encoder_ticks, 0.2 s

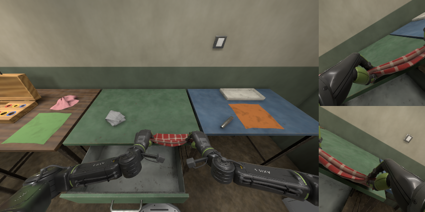R joints 39 62 -81 136 -21 -63 100, 419 -159 895, 47 22 -86, 88 0 48, 0, tips 15 35 126, 24 48 125, 9 51 127, -10 43 56, -22 42 51. L joints 35 35 -74 130 -14 -80 83, 422 44 893, 40 -20 -89, -91 1 -41, 0, tips 15 -35 126, 24 -50 126, 6 -50 127, -10 -43 56, -22 -41 51. Torso joints 435. Base. Head 0 41. Camera 106 -1 1412, 75 0 -66, 0 -100 0
2493,2750,1125,3590,1813,1327,3181,0,15,35,126,24,48,125,9,51,127,-10,43,56,-22,42,51,2447,2444,1211,3524,1885,1132,2987,0,15,-35,126,24,-50,126,6,-50,127,-10,-43,56,-22,-41,51,435,0,0,2048,2048,2514

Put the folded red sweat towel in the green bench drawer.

2569,2738,1143,3628,2030,1271,3095,0,17,57,119,22,41,122,6,41,121,-11,43,56,-22,42,51,2486,2441,1248,3553,2024,1063,2953,0,17,-54,119,22,-42,123,5,-40,121,-11,-43,56,-21,-42,52,435,0,0,2048,2048,2514
